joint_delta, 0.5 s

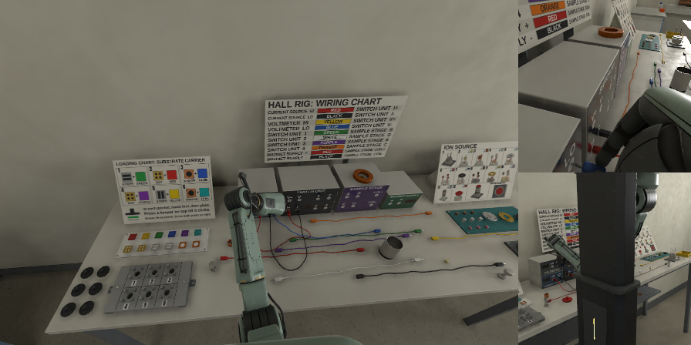R joints -99 25 92 -41 -93 99, 126 650 146, 0 50 -86, 100 -3 -1, 1, tips 21 42 149, 22 70 149, 8 54 76, -13 52 67. Torso joints 704. Base. Head 86 42. Camera 36 84 841, 5 74 -67, 100 -7 0

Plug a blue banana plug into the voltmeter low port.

R501508486501505503499t501507498i501493498m500500500r500500500 B500500500
